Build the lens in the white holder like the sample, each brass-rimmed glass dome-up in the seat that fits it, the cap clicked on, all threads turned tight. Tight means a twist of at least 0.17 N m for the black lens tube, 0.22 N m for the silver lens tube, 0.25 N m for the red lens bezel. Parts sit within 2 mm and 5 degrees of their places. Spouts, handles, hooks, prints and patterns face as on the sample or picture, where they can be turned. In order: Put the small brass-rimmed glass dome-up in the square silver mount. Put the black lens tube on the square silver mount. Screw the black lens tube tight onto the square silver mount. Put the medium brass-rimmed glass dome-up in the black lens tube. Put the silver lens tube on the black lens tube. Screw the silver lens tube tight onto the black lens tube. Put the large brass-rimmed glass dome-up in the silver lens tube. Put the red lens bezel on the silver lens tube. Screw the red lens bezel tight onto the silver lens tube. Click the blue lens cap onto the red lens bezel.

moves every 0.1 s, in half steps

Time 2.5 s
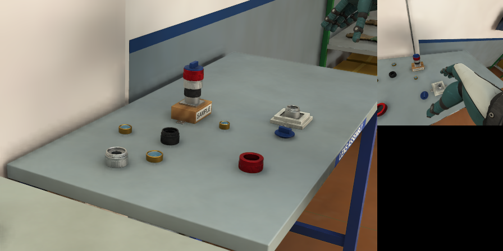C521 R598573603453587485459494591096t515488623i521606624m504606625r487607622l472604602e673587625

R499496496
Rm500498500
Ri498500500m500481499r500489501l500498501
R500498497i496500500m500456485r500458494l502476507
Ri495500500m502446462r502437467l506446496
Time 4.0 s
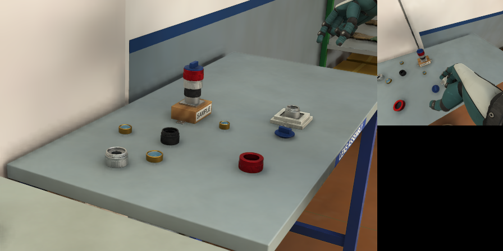C521 R590579600448576461465522591040t515508624i515583625m506543574r490540566l479539559e675590623

R439550480409526512500t500502500i500498500
R444546480403530512500t501513499i501488499m500500499r500501498l500500499
R449538482402532511500t500503500i500495500m500500501r500501500l500500501
R456528484403534509500t499503500m500500501l500500501
R461520487403534506500t500507499i500492499m500500499r499500500l500501500
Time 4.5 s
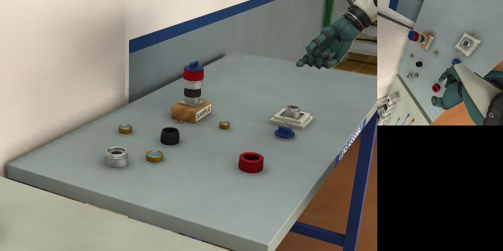C521 R576588595428522435481584550027t515517624i516575625m506543575r490541566l479539560e681598617

R465516494405534505500t501522496i502479495m500500497r500500497l500500498
R466512498404536504500t500499500i499503500m500501500r500499500l500499500
R471506504405534502500m500500502l500500501
R474504510405534502500m500500502
R478504517405534499500
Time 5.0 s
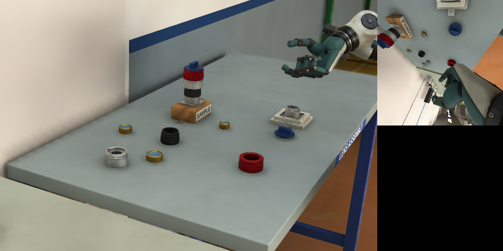C521 R567589598411474464483595472026t515518624i515575625m506544574r490540566l478539560e685605607

R479504522405532499500t500499500
R480500529404532501500
R483500532404530501500
R483496535404528504500
R485494537402528505500
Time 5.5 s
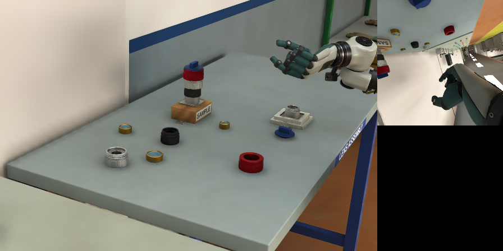C521 R562589609408466519468541415027t515518624i515576625m506544574r490540566l478539560e685612596

R487492542402526508500
R488490543403522509500
R486490545402520511500
R485488543403518512500
R484494542402516513500
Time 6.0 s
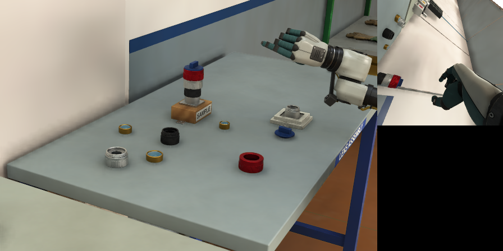C521 R559588622416494554452460422027t515518624i515576625m506544574r490540566l478539560e680617584

R481500536400514512500
R479506530400514509500
R476510524400512509500
R478510520406512512500
R478506517413514514500
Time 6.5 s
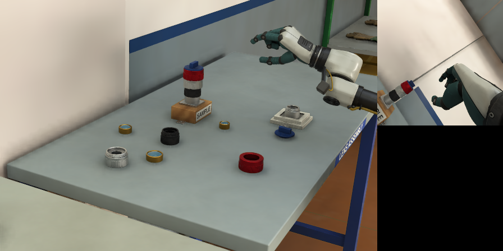C521 R553594630421536549453412489027t515518624i515576625m506544574r490540566l478539560e670618576

R479502519416514514500e464496484
R480504526413516517500
R481514536407520516500
R478540533409518509500
R473564521416510500500
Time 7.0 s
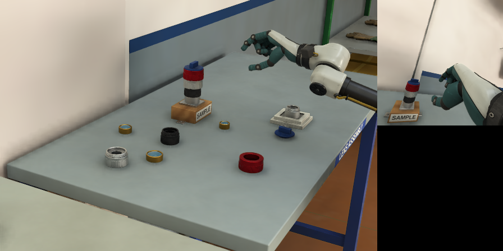C521 R547602637421557522466429562027t515518624i515576625m506544574r490540566l478539560e660615573

R469582501428496489500
R467586478440482484500
R465586459446474482500
R467580449447472480500
R477572451446474479500
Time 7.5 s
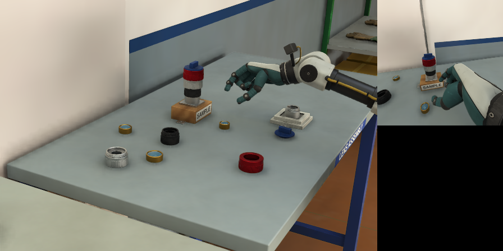C521 R539625627432568474445476580027t515518624i515576625m506544574r490540566l478539560e653612577

R488560463450480478500
R498536480465490483500
R502516490482496489500
R503504494
hold
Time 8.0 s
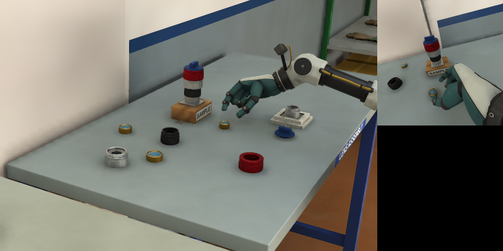C521 R538633623442567455438500579027t515518624i515576625m506544574r490540566l478539560e650609581

R501496499500500500500
hold
hold
hold
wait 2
R502494496
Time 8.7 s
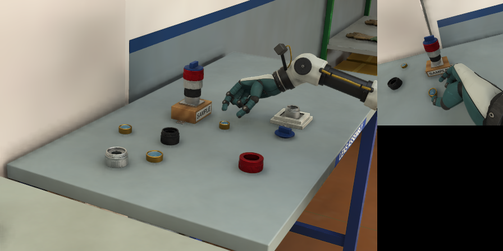C521 R539633623442567454438500579027t515518624i515576625m506544574r490540566l478539560e650609581

hold
R502494496
hold
R500496497
hold
R496500493
R489504488
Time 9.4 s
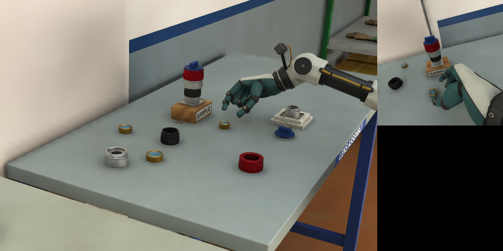C521 R538633622442567454438500579027t515518624i515576625m506544574r490540566l478539560e649609581

R484514482
R479522476
R481528479
R491526490
R499522496
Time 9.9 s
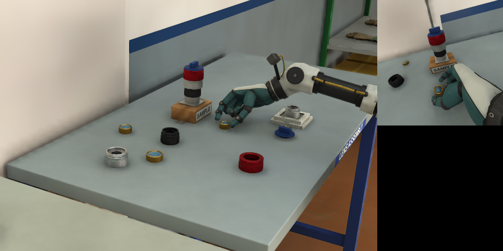C521 R534639619442567454438500579027t515518624i515576625m506544574r490540566l478539560e646608578

R500514497
R502508496
R502506496
hold
hold
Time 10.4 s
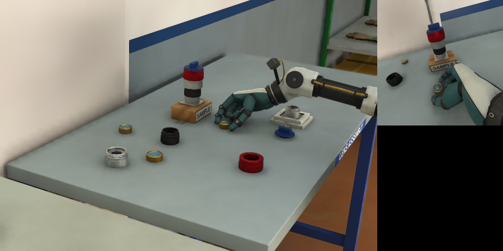C521 R534641619441567455439499579027t516518624i515576625m506544574r490540566l479539560e646608578

R502498496t498500500l501499500
R503490497t498506500i500495500
R503490497t499512500i500489500
Rt500511500i500489500
R502494496t500501500i500498500l500501500
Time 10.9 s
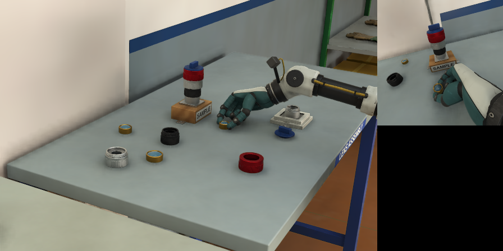C521 R534641618442567454438500579013t515527624i515568625m506543574r490540566l479539560e646608578

Rt501505498i501494498m500500498r500501498l500501498
Rt501511497i502489497m500500497r500500497l500500497
R501494499t501514497i502487497m500500497r500500497l500500497
R501488499t501513497m500500497r500500497l501500497
R501476499m500500497r500500497
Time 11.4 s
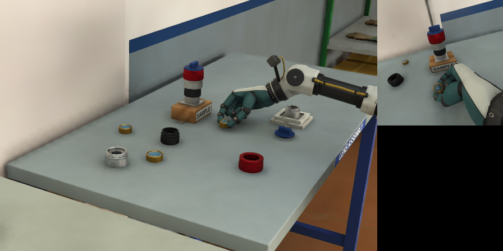C521 R534639618442567454438500579011t515528624i516566625m506544570r490540562l479539556e646608578

R507458499500504500500m500500497r500500497l501501498
R515442502500510500500m500500497r500500497l500500498
R542444508500526500500
R570454515500542500500m500500497r500501498l500500498
R585468520500550500500
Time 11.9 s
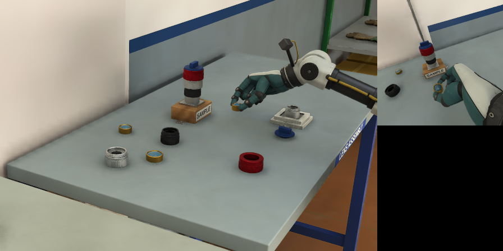C521 R544628622433567468457500590011t515528624i516566625m506544566r491540558l479540553e652612573

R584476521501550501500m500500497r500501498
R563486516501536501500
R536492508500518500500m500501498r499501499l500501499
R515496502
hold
